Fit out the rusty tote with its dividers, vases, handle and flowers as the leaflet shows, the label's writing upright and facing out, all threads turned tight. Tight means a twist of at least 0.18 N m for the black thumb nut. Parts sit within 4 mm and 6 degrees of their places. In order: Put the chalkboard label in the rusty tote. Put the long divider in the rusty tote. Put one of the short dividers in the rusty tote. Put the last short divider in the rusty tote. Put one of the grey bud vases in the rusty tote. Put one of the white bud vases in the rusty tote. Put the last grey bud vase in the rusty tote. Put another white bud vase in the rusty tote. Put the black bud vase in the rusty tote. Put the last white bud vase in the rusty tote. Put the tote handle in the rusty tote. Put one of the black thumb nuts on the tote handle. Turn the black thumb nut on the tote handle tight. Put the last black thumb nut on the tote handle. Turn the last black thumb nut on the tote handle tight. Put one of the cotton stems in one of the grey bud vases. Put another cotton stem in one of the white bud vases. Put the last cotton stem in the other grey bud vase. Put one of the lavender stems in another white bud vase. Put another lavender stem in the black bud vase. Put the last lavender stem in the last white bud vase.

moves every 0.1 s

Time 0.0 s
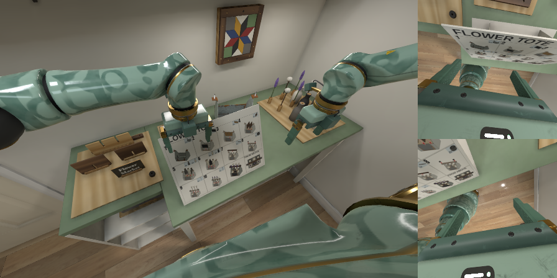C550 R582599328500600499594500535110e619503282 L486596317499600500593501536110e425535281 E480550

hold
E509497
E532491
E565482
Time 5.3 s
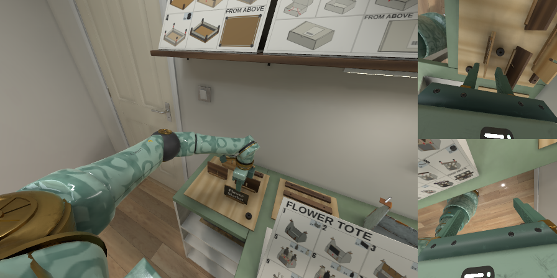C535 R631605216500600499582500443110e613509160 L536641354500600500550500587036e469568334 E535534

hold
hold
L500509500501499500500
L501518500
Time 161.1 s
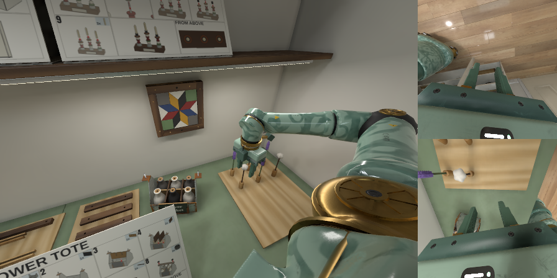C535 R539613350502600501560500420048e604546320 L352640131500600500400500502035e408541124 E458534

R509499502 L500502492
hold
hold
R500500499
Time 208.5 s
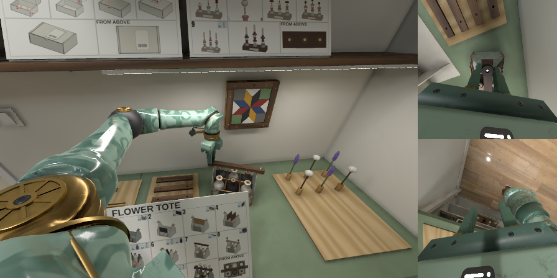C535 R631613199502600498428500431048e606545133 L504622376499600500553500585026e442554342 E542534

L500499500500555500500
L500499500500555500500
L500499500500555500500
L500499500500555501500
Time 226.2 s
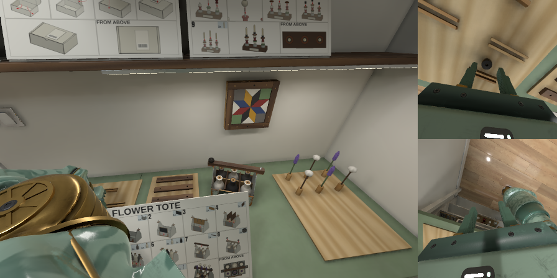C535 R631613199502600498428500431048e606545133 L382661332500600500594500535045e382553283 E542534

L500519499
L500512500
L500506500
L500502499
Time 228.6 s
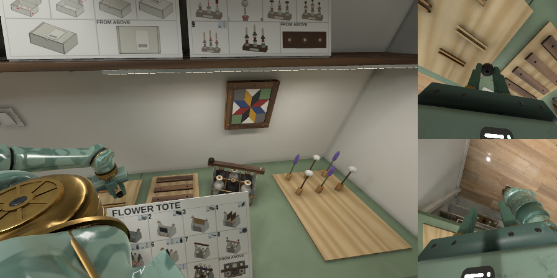C535 R631613199502600498428500431048e607545133 L408643345500600501586500551026e384547290 E542534

L550478512500491499500
L551480509500491500500
L552481506500492500500
L553482505500492499500
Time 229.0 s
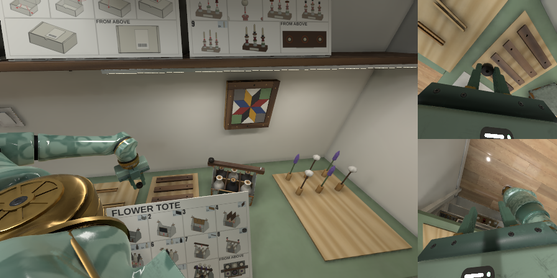C535 R631613199502600498428500431048e606545133 L429634349499600501578500562026e388547300 E542534

L553482505500491499500
L552482505499491499500
L552482505500492499500
L553482504500492500500
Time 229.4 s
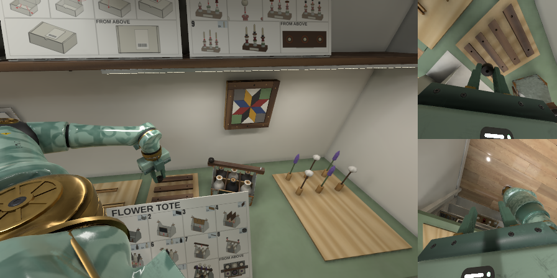C535 R631613199502600498428500431048e606545133 L449627352500600500571500571026e396548313 E542534

L553482504500491500500
L553483504500491499500
L553484504500492499500
L553485504500492499500e541495531
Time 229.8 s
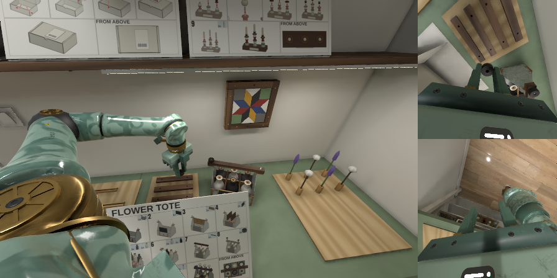C535 R631613199502600498428500431048e606545133 L475619354500600500560500580026e410549327 E542534

L554486504500492500500e543494528
L554487503500492500500e546495525
L554489502500492499500
L554489503500492499500
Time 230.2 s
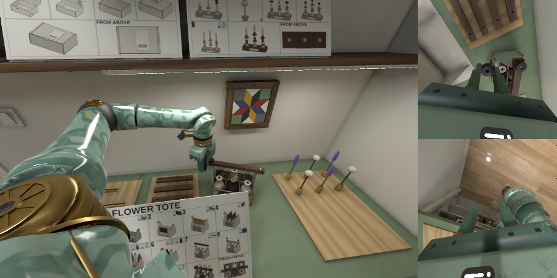C535 R631613199502600498428500431048e606545133 L498614356499600500549501587026e430547339 E542534

L554490502500492499500
L555490502500491499500
L554490503501491499500
L554491504501492499500
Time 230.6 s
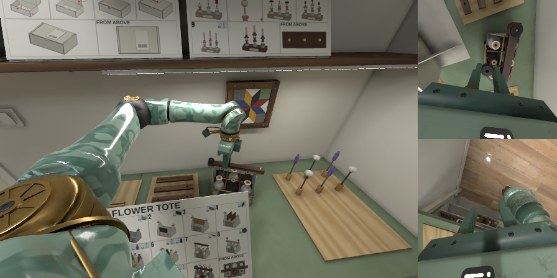C535 R631613199502600498428500431048e606545133 L522610357499600500537501593026e452546344 E542534

L554494505500492500500
L554498508500493500500
L553501509501493499500
L548502509501494499500
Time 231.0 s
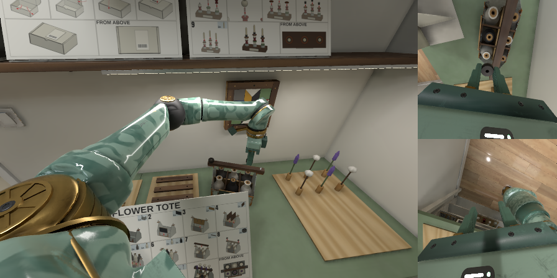C535 R631613199502600498428500431048e606545133 L545609361499600499526501596026e477547341 E542534

L540502509501495499500
L526502507501496499500
L514501504
L506500503
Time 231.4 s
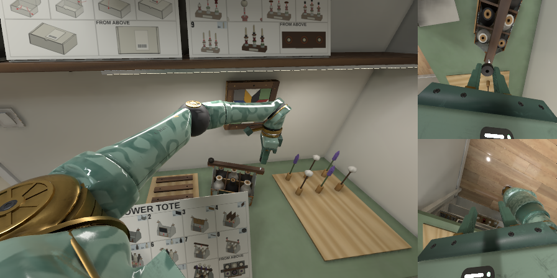C535 R631613199502600498428500431048e606545133 L558609363499600500520500598026e491548336 E542534

L502500502500500500500
hold
hold
hold
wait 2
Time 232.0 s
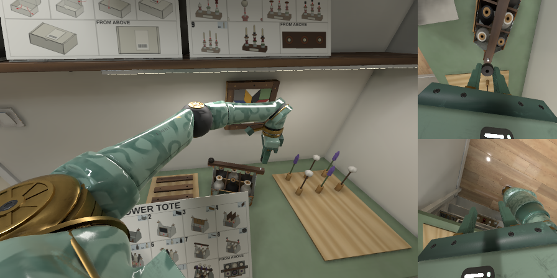C535 R631613199502600498428500431048e606545133 L559610364499600500520500598026e493548336 E542534

hold
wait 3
L499507500
L498515500
L498518501
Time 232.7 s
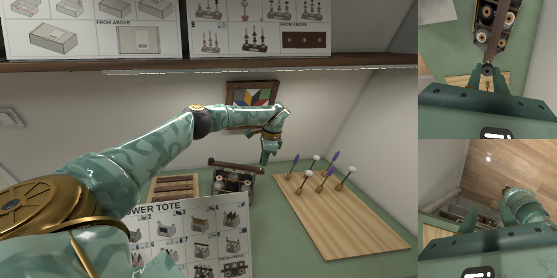C535 R631613199502600498428500431048e606545133 L558614364499600500521500598026e493550336 E542534

L499516502
L500514500
L500510500501500499500
L499507500
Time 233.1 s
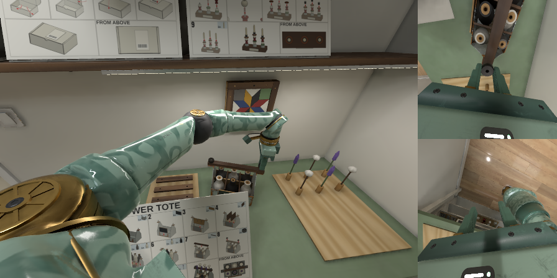C535 R631613199502600498428500431048e606545133 L558619365500600501520499598026e493553335 E542534

L499505500
hold
L500501499
hold
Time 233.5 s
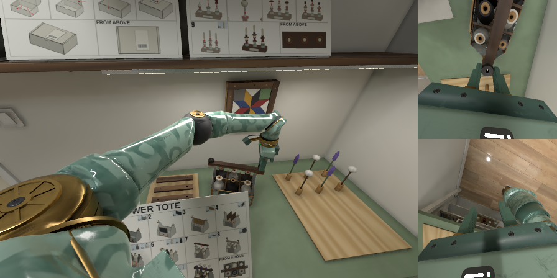C535 R631613199502600498428500431048e606545133 L558621364500600501520499598026e493554335 E542534

hold
L499499500
hold
L499499500500503500500
L500499500500519500500
L500500500500537500500
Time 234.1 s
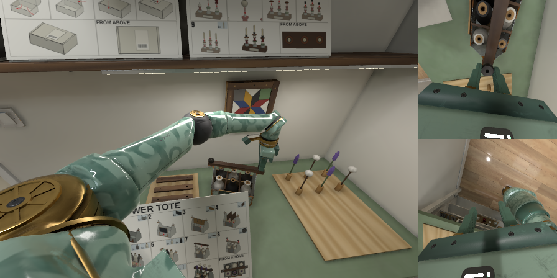C535 R631613199502600498428500431048e606545133 L558621364500600500532500595026e493554335 E542534

L500500500500545500500
L499501499500546500500
L499500499500547500500
L499500500500547500500
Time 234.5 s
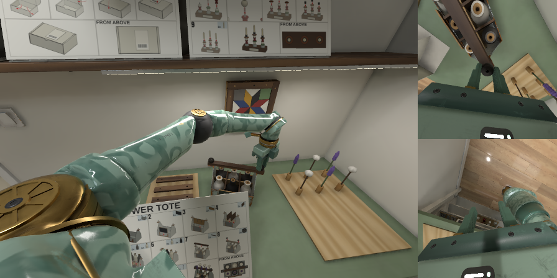C535 R631613199502600498428500431048e606545133 L558621364500600500585500553026e493553335 E542534

L499500500500546500500
L499500500500546500500
L499500500500547500500
L499500500500541500510
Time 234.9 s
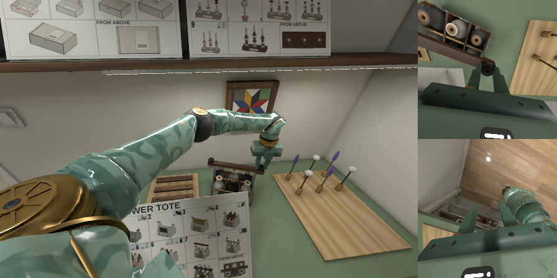C535 R631613199502600498428500431048e606545133 L558621364500600499600500496026e494552335 E542534

L499499500500505500509
L500499500501467500500
L500499500501449500500
L500500500500446500500
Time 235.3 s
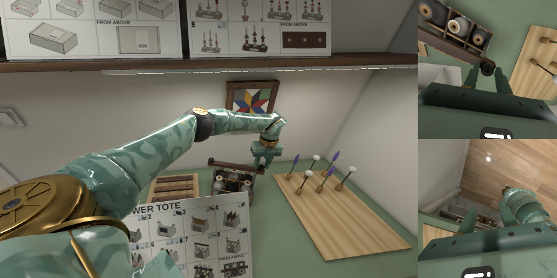C535 R631613199502600498428500431048e606545133 L558621364500600500599500514035e494552335 E542534

L499500500500446500500
L500500500500445500500
L500499500500445500500e499506500
L500499499500446500500
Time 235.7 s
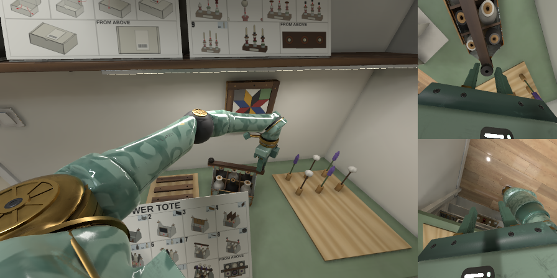C535 R631613199502600498428500431048e606545133 L558621364499600500558500582035e494553335 E542534

L499500500500446500500
L499500500500446500500
L499500500500446500500
L500499500500446500500
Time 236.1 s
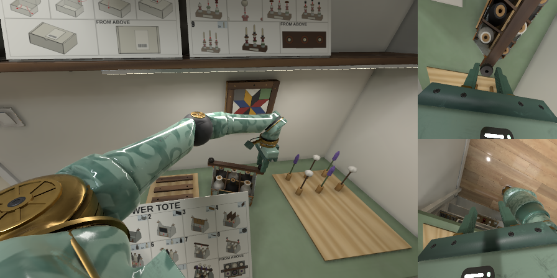C535 R631613199502600498428500431048e606545133 L558621364499600500481500598035e493555335 E542534

L500500500500446500500
L500500499500446500500
L500500499500446500500
L500499500500446500500
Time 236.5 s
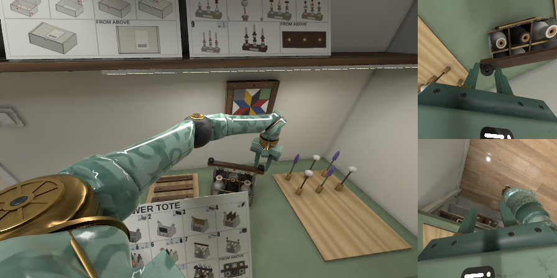C535 R631613199502600498428500431048e606545133 L558621364499600500421500562035e493556335 E542534

L499499500500446500500
L499500500500446500500
L499500500500445500500
L500499500500445500500e501508499
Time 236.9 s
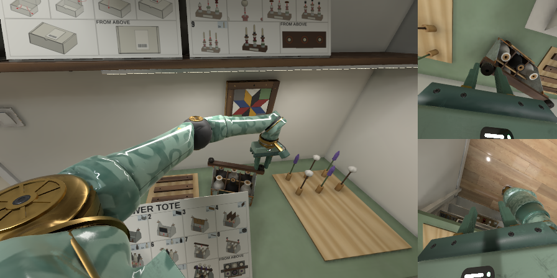C535 R631613199502600498428500431048e606545133 L558621364500600500403500476035e493558335 E542534

L500499500500446500500
L500500499500446500500
L500500500500446500500
L499500500500446500500
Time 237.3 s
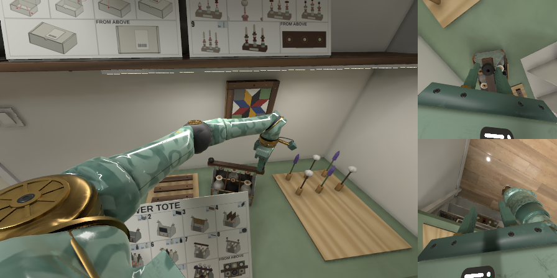C535 R631613199502600498428500431048e606545133 L558621365500600501451500413035e493561334 E542534

L499500499500446500500
L499499500500446500500
L500500500499446500500
L500500499499449500500
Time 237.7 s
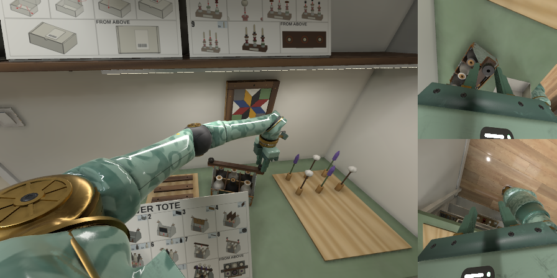C535 R631613199502600498428500431048e606545133 L558621365499600500529501404035e493563334 E542534

L500500499500468500500
L499499500
L499499500500498500500
L499500500500500500500
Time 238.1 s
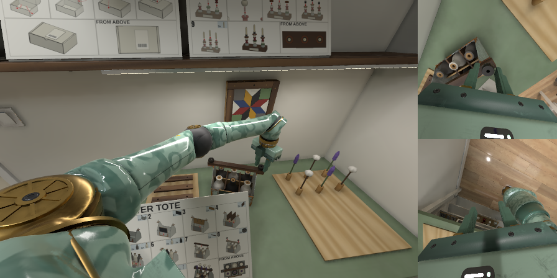C535 R631613199502600498428500431048e606545133 L558621364499600500555501417035e493564334 E542534

L500500500
L500500500500504500465
L500499500500523500500
L500500500500544500500
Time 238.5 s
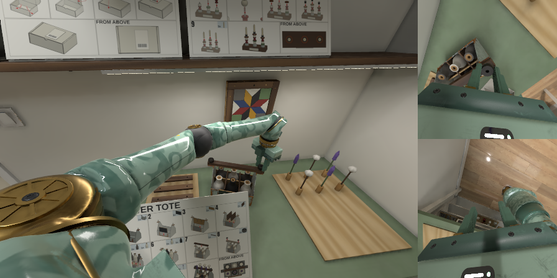C535 R631613199502600498428500431048e606545133 L558621364499600500543501410026e493564334 E542534

L500500500500553500500
L500500500500555500500
L500500500500555500500
L500500500500555500500
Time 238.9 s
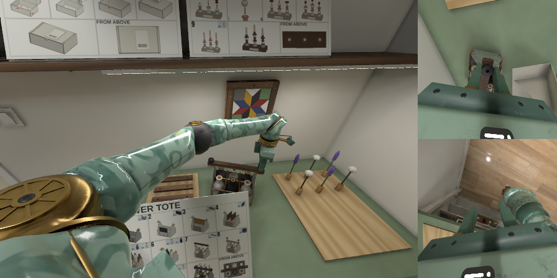C535 R631613199502600498428500431048e606545133 L558621364499600500464500407026e493561334 E542534

L500500500500555500500
L500500500500556499500
L500500500500555499500
L500500500500555500500
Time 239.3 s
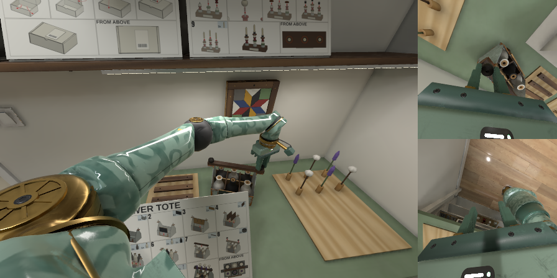C535 R631613199502600498428500431048e606545133 L558621364500600500411500454026e493558335 E542534

L500500500500555500500
L500500500500555500500e500500499
L500500500500555500500
L500500500500555499500
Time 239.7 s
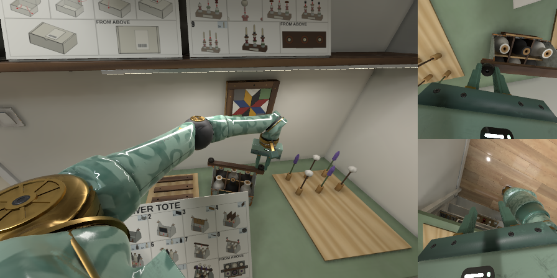C535 R631613199502600498428500431048e606545133 L558621364499600500410499543026e494557334 E542534

L500500500500555499500
L500500500500555500500
L500500500500556500500
L500500500500556499500
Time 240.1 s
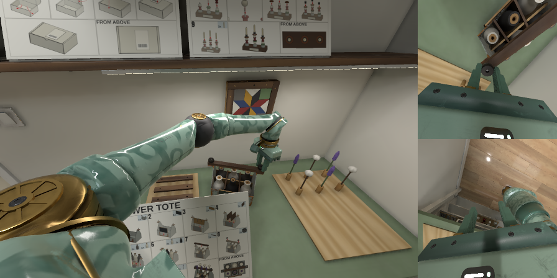C535 R631613199502600498428500431048e606545133 L558621365499600500470500595026e494555335 E542534

L500500500500555500500
L500500500500555500500
L500500500500555500500
L500500500500555500500
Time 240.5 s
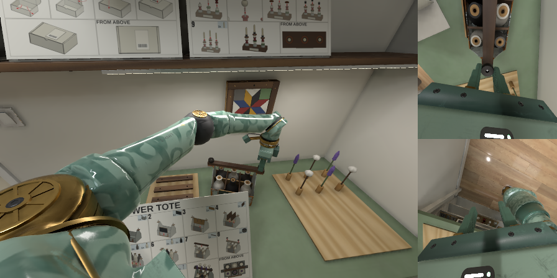C535 R631613199502600498428500431048e606545133 L558621365499600501550500587026e494553335 E542534

L500500500500555500500
L500500500500555500500
L500500500500555500500
L500500500500555500500
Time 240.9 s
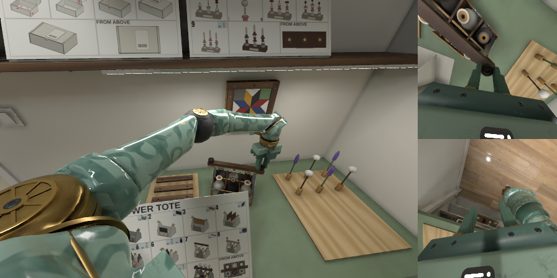C535 R631613199502600498428500431048e606545133 L558621365499600501597501523026e494552335 E542534

L500500500500555500500
L500500500500547500510
L500500500500509500509
L500500500500469500500
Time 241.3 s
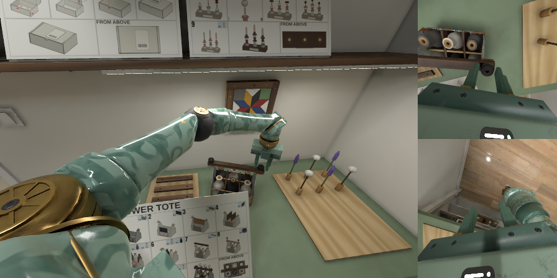C535 R631613199502600498428500431048e606545133 L558622365499600501595501469035e494551335 E542534

L500500500500449500500
L499500500500445500500
L499500500500444500500e499507500
L499499500500444500500
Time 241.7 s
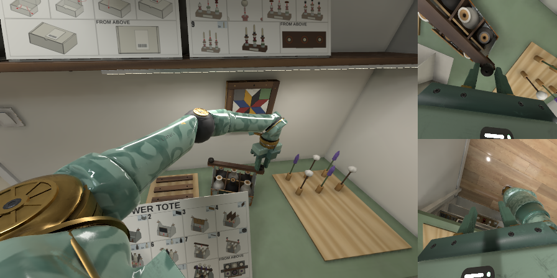C535 R631613199502600498428500431048e606545133 L558622365499600500589501546035e494553335 E542534

L500499500500445500500
L500500499500446500500
L500500499500445500500
L499499500500445500500
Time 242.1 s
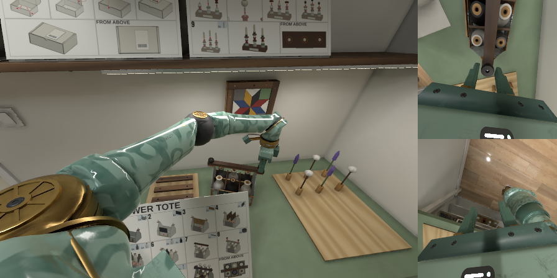C535 R631613199502600498428500431048e606545133 L558622364499600500537501593035e494554334 E542534

L499499500500445500500
L500500500501445500500
L500500500501445500500
L500500500500445500500
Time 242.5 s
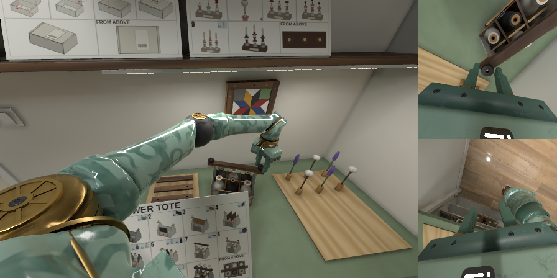C535 R631613199502600498428500431048e606545133 L558622365499600500448499585035e494556335 E542534

L500500500500445500500
L500500499500445500500
L499499499500445500500
L499499500500445500500
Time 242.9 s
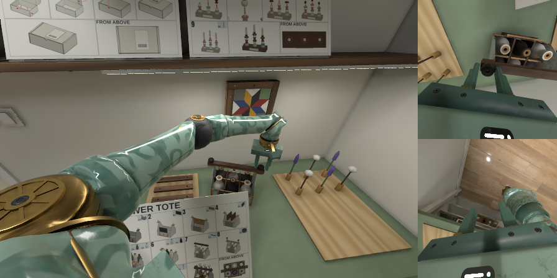C535 R631613199502600498428500431048e606545133 L558622364499600500402499520035e493557335 E542534

L499500500500445500500e500508500
L500500500500445500500
L500500500500445500500
L500499500500445501500
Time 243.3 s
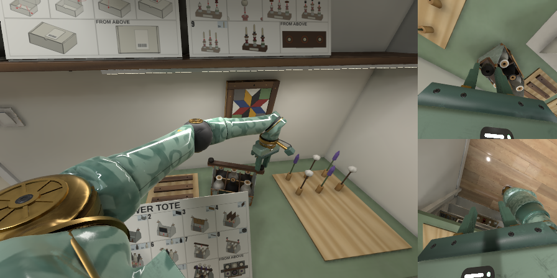C535 R631613199502600498428500431048e606545133 L558622365500600500419500442035e493560334 E542534

L500499499500445501500
L499500499500445500500
L499500500500445500500
L499500500500444500500
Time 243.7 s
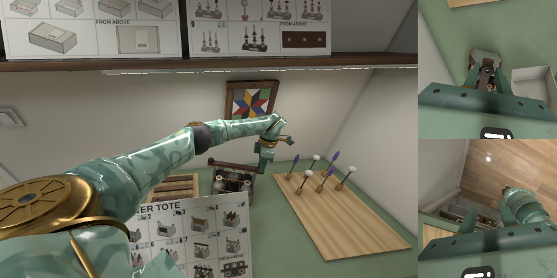C535 R631613199502600498428500431048e606545133 L558621365499600500488500401035e493562334 E542534

L500500500500445500500
L499500500500449500500
L499499500500468500500
L500499500500488500500
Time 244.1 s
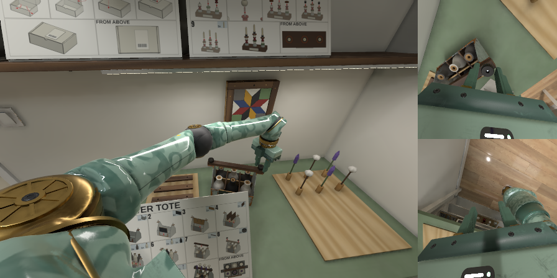C535 R631613199502600498428500431048e606545133 L558621365499600500553501415035e493564333 E542534

hold
hold
L499500499500523500465
L499499499500546500500
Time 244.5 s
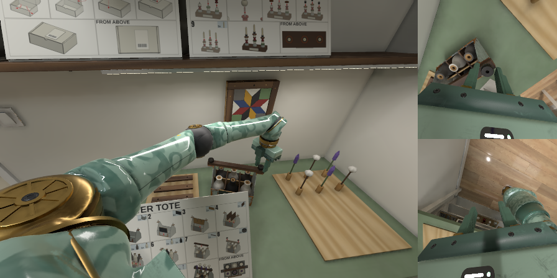C535 R631613199502600498428500431048e606545133 L558622364499600500544501410026e493563333 E542534

L499499499500555500500
L499499499500555500500
L499499499500555500500
L499499500500555500500
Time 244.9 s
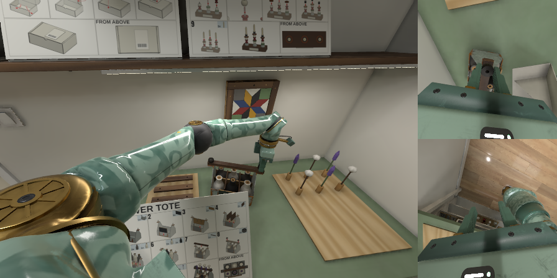C535 R631613199502600498428500431048e606545133 L558622364499600500464500407026e493561334 E542534

L499499500500555500500e499498500
L499499500500555500500
L499499500500555500500
L499499499500555500500
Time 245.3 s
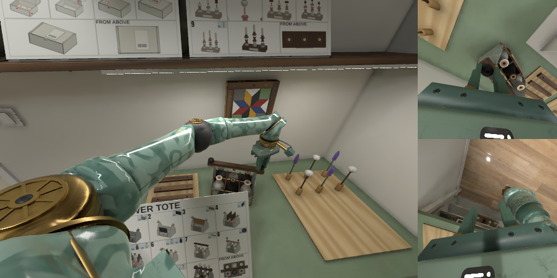C535 R631613199502600498428500431048e606545133 L558622364499600500407499463026e493559334 E542534

L499499499500555500500
L499499499500555500500
L499499499500555500500
L500499499500556500500
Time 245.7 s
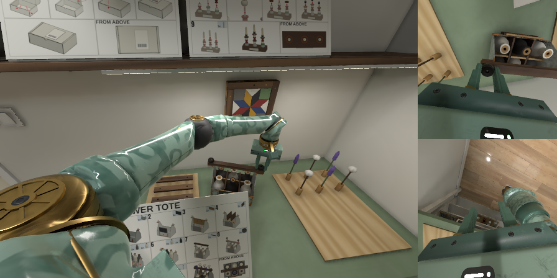C535 R631613199502600498428500431048e606545133 L558622364499600500406499533026e493557335 E542534

L500499499500556500500
L500499499500555500500
L499499499500555500500
L500499499499555500500
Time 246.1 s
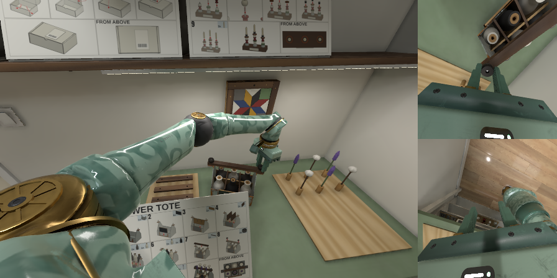C535 R631613199502600498428500431048e606545133 L558622364499600501470499595026e493555335 E542534

L500499499499555500500
L500499499500556500500
L500499499500556500500
L500499499499555500500
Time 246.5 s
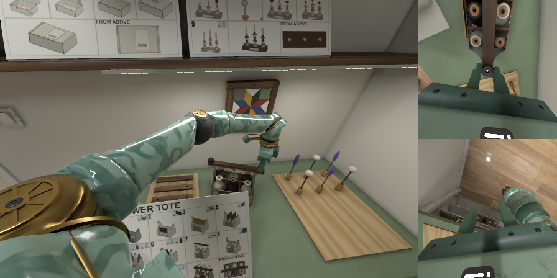C535 R631613199502600498428500431048e606545133 L558622364499600501550500587026e494553335 E542534

L500499499499555500500
L500499499500555500500
L500499499500555500500
L499499499499555500500
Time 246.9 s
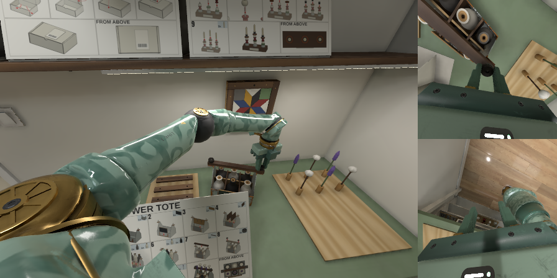C535 R631613199502600498428500431048e606545133 L558622364499600501597501523026e494552335 E542534

L499499499500555500500
L500499499500548500510
L500499499500510500509
L499499499500468500500e499505501
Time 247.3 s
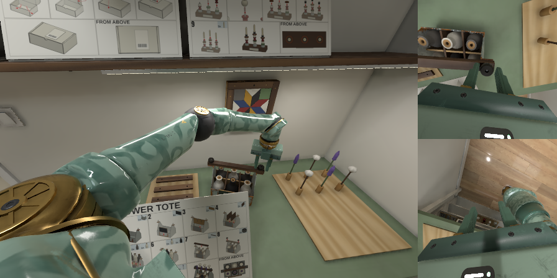C535 R631613199502600498428500431048e606545133 L558622364499600500595501469035e494551335 E542534

L499499500500448500500
L499500501500445500500
L499500500500445500500
L500499500500445500500
